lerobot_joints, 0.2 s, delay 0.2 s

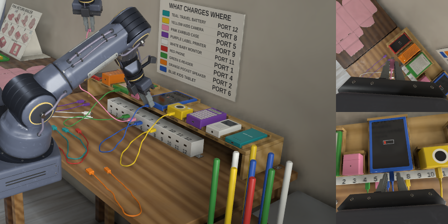R joints -5 59 29 85 -84 50 76, 612 -10 121, 49 -1 -87, -1 -100 0, 24. L joints -10 26 -16 70 -29 68 46, 581 352 342, 27 26 -93, 70 -71 0, 12. Torso joints 539. Base. Camera -403 -1260 696, 62 70 -35, 76 -65 5
{"right_j1.pos": -4.7, "right_j2.pos": 58.7, "right_j3.pos": 29.5, "right_j4.pos": 84.8, "right_j5.pos": -84.1, "right_j6.pos": 49.8, "right_j7.pos": 76.4, "right_grip.pos": 22, "left_j1.pos": -10.5, "left_j2.pos": 26.3, "left_j3.pos": -15.8, "left_j4.pos": 69.7, "left_j5.pos": -28.9, "left_j6.pos": 67.6, "left_j7.pos": 46.1, "left_grip.pos": 11, "t1.pos": 538.8, "forward.pos": 0.0, "left.pos": 0.0, "turn_left.pos": 0.0}

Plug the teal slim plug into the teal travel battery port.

{"right_j1.pos": -4.9, "right_j2.pos": 56.1, "right_j3.pos": 31.0, "right_j4.pos": 86.3, "right_j5.pos": -81.4, "right_j6.pos": 51.4, "right_j7.pos": 73.7, "right_grip.pos": 22, "left_j1.pos": -10.5, "left_j2.pos": 26.2, "left_j3.pos": -15.8, "left_j4.pos": 69.7, "left_j5.pos": -28.9, "left_j6.pos": 67.6, "left_j7.pos": 46.1, "left_grip.pos": 0, "t1.pos": 538.8, "forward.pos": 0.2, "left.pos": 0.0, "turn_left.pos": 0.0}
